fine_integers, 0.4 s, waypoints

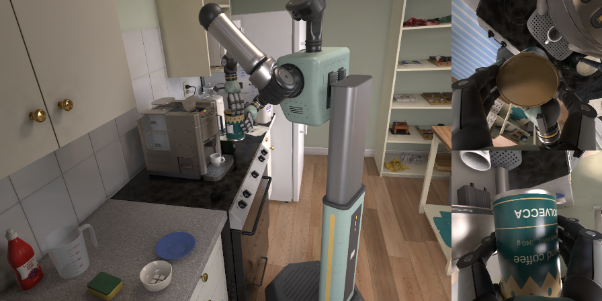R 436 71 261, 11 91 -41, -99 11 -2, 92, tips 0 -55 145, 23 54 146, 0 55 146, -23 53 147. L 433 76 348, -9 7 -99, 86 -50 -11, 101, tips 0 62 145, 23 -53 147, 0 -57 147, -23 -52 147. Base. Camera -552 1174 790, 64 -65 -41, -74 -67 -9
43624,7121,26066,-14193,15680,9004,9210,0,-5474,14484,2303,5365,14648,0,5506,14614,-2303,5329,14671,43342,7608,34843,-26291,-15153,588,10077,0,6164,14513,2303,-5252,14686,0,-5683,14665,-2303,-5232,14694,0,0,0

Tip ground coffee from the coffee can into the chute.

43909,7060,26121,-14091,15753,9100,7734,0,-1685,14003,2303,3110,14582,0,3225,14562,-2303,2919,14554,43282,7700,34106,-27079,-15646,-261,8584,0,2467,14421,2303,-3643,14691,0,-3577,14747,-2303,-3626,14696,-7,11,3
